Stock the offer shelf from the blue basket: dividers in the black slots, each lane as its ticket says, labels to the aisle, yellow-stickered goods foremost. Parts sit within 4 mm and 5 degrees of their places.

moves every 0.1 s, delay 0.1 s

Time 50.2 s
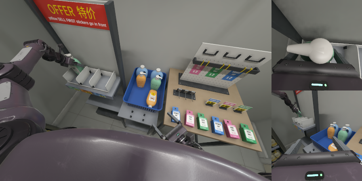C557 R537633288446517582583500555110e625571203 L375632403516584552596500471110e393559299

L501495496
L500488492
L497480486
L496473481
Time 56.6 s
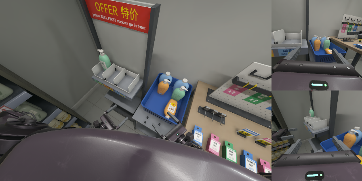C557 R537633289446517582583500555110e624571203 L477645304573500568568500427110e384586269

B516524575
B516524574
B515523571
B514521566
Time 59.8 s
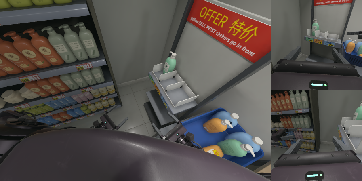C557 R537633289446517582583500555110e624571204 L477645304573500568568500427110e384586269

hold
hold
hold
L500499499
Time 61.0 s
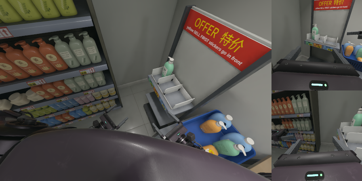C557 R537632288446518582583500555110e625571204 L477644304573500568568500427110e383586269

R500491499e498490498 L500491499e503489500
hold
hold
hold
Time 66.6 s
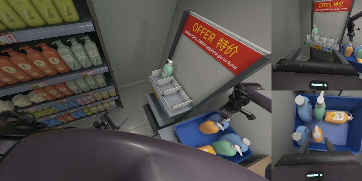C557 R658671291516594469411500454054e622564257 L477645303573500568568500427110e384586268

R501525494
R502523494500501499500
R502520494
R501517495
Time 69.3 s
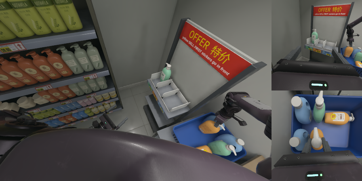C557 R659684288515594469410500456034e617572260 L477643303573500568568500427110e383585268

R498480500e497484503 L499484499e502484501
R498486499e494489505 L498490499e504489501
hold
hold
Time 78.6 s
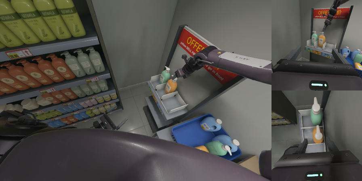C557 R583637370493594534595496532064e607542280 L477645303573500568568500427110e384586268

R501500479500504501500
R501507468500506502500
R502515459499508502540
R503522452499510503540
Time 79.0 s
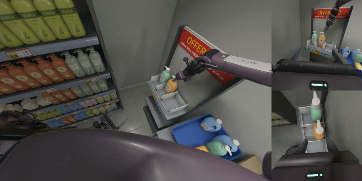C557 R583639360494594534597497525064e615543271 L477645303573500568568500427110e384586268

R503527449499512504540
R503529447499513503540e518512473
R503529448499513503533e516510474
R503529449499514504500e513512473
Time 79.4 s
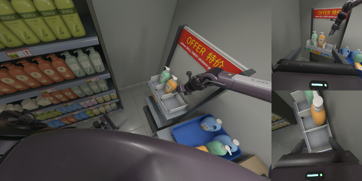C557 R584651337496594533600502506098e623548258 L477645303573500568568500427110e384586268

R505531449499515504500e512514472
R506531449499516504500e511517469
R508531449499517504500e510518466
R511531450500519504500e507513469
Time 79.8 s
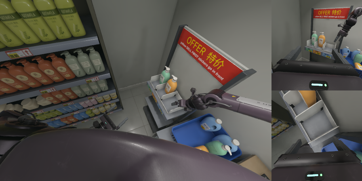C557 R587667312499595533597509478110e628556244 L477645303573500568568500427110e384586268

R513532451500522504500e505511472
R515532453499524504500e503513473
R518532454500525503500e501511479
R522532455500526502500e500509484
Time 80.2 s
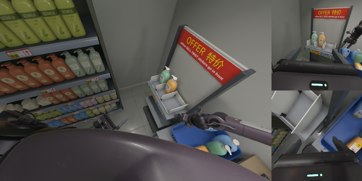C557 R593680294504595532585514449110e630560232 L477645304573500568568500427110e384586269

R524532456501525501500e499511486
R525533455501523499500
R525532456501520498500
R525532457501517497500e496517496
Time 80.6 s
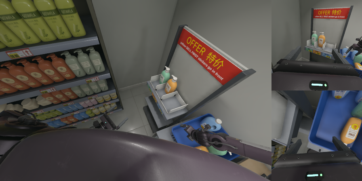C557 R604695274515594529560515421110e629565228 L477645304573500568568500427110e384586269

R525532457501514495500
R525533455501512494500
R525533457501510493500
R523533459500508493500e488529498
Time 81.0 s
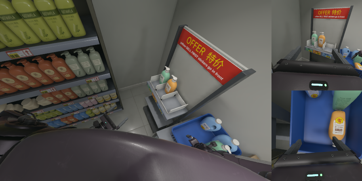C557 R615710254528592526543512410110e626576228 L477645304573500568568500427110e384586269

R521532461500508493500
R518528467500507493500
R514524477500505494500
R509518486499503495500
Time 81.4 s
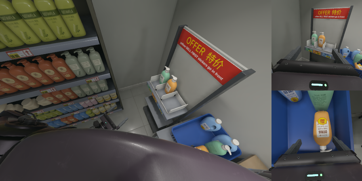C557 R625725238541588522533508406110e619589227 L477645304573500568568500427110e384586269

R505511493499502497500
R502506497500502498500
R501502499
hold
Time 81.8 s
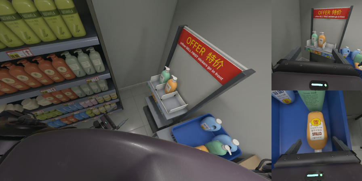C557 R627729236545587521531507405110e616593227 L477645304573500568568500427110e384586269

hold
R499500499
hold
R500501500
R503510501
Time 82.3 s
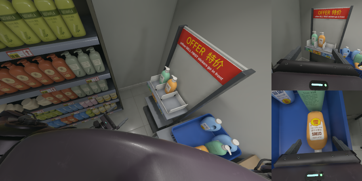C557 R627730237545587521531507405110e616593227 L477645304573500568568500427110e384586269

R505520503501499501500
R506524504
R508524504
R507523504
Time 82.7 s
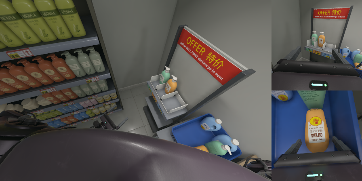C557 R630740238544587522532508405110e608602228 L477645304573500568568500427110e384586269

R506521503
R505519502
R504516502
R503508501
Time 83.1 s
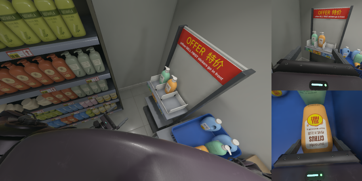C557 R632748240544587522532508405110e597611227 L477645304573500568568500427110e384586269

R501502500
hold
R499499499500500500460
R500499500500500500460
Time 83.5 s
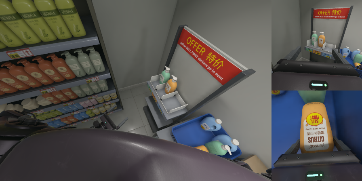C557 R633749239544587521532507405110e596612227 L477645304573500568568500427110e384586269

R500499500500499500460
hold
R500499499501500499460
R500500499501500499490
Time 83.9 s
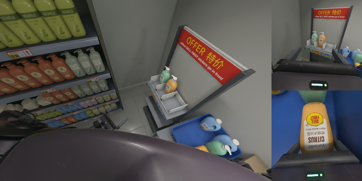C557 R633749240544587522532508406102e596612227 L477645304573500568568500427110e384586269

R500500499500500500490
R500500500500500500490
hold
hold
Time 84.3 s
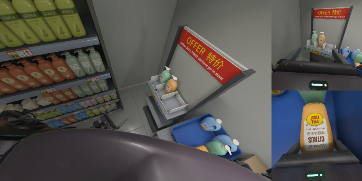C557 R633749240544587522532507406102e596612227 L477645304573500568568500427110e384586269

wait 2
R500490500
R500479500
R502469500500501500500e540468506
R498463501501502500500e538464505
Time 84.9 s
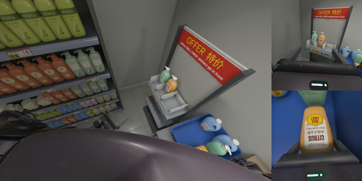C557 R632741240544587522532508405103e606603229 L477645304573500568568500427110e384586269

R492454505504506501500
R487449510507511501500
R482451518509515501500
R477456523510518502500
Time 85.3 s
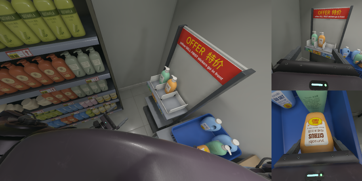C557 R628724243544587522520514403102e620586226 L477645304573500568568500427110e384586269

R474462527510518503500
R473467528510518503500
R473469530511518502500 L499500499
R473470531511518502500
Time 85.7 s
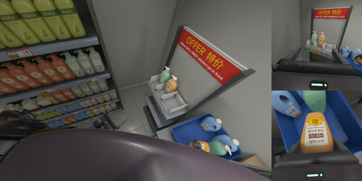C557 R617708255546586522490529405102e624579224 L477645304573500568568500427110e384586269

R474471531511518502500
R475471532511518502500
R475470533511518502500
R477469535511517502500
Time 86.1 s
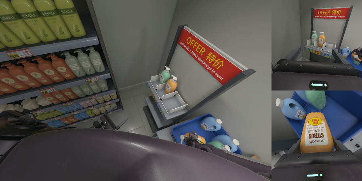C557 R606696269549585522463543418102e624579224 L477645304573500568568500427110e384586269

R479467536512517501500
R480465537512517501500
R481462539512517501500
R485460540513517501500
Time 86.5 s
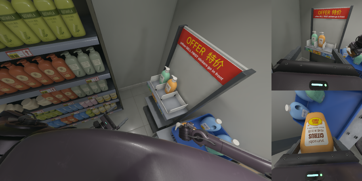C557 R597683286552582523441554439102e620587221 L477645304573500568568500427110e384586268

R487460540513517501500
R489460540513517501500
R489460540513517501500
R489461540514517501500
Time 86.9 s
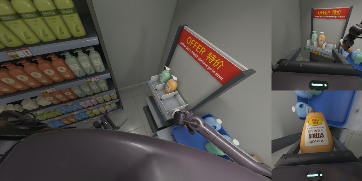C557 R592666303556579524427561468102e609601221 L477645304573500568568500427110e384586268

R488464537514517501500
R488466536513516501500
R487469534513516501500
R487471532514516502500
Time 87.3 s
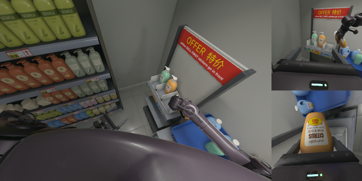C557 R587652320560576524421562501102e602607234 L477645303573500568568500427110e384586268

R486474530514515503500
R485476529513515502500
R484479527513516502500
R484482526514515503500
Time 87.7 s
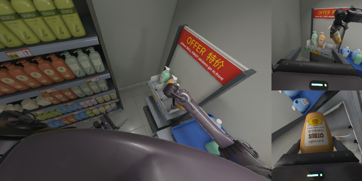C557 R580641336564573524424553538102e597607249 L477645303573500568568500427110e384586268

R484486525514515503500
R483488524514515504500
R483490523513515504500
R484493522513515503500
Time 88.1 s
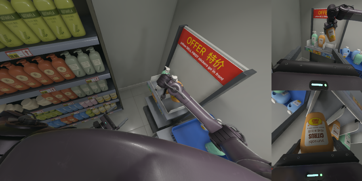C557 R574638346565572524432540562102e591604261 L477645303573500568568500427110e384586268

R484497522514515503500
R484501522514515504500
R486507522514515504500
R489514522514515504500
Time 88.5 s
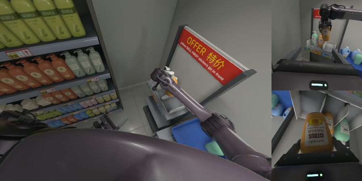C557 R567639358567571523451518585102e583600271 L477645303573500568568500427110e384586268

R494526520512513504500
R498536518511511503500
R503537512507508502500
R506531506504504501500
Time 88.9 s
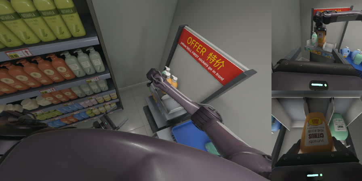C557 R566653367567570523466502594102e573599277 L478645303573500568568499427110e385586267

R505521501
R504512499
R502504498
R501500497
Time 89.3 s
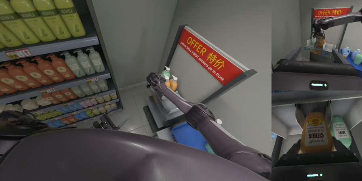C557 R568662368567570523468500595102e570600277 L477645303573500568568500427110e384586267

R500498498
hold
hold
hold
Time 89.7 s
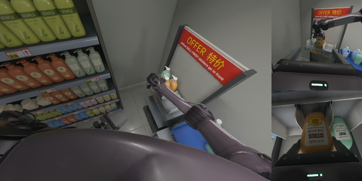C557 R568663368567570523468500595102e570600277 L477645303573500568568500427110e385586267

hold
hold
R501497498
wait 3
R503502498500500503500
R506508498499500505500
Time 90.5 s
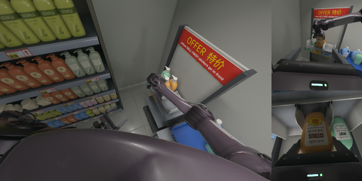C557 R568663368567571523467500595102e570600276 L477645303573500568568499427110e385586267

R506511498499500505500
R504510499499500504500
R501508499
R500506498
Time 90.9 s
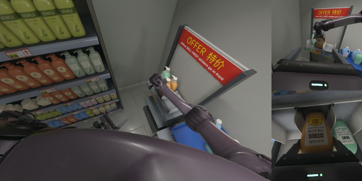C557 R571669369561576521468500595102e569601276 L477645303573500568568500427110e384586267

R499503498
R500501498
hold
hold
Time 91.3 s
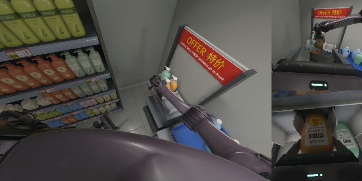C557 R571672369562576521468500595102e568601276 L477645303573500568568500427110e385586268

hold
R501501499500500501510
hold
hold
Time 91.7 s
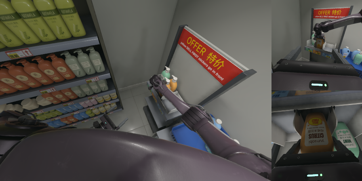C557 R571672369561576521468500595102e567601277 L478645303573500568568500427110e385586268

hold
R500499497
R496493496
R491485494
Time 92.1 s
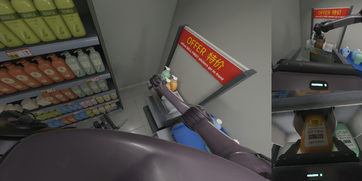C557 R570672369561576521468500595110e568602276 L478645303573500568568499427110e385586268

R485478492
R481474491
R481475492
R485479493
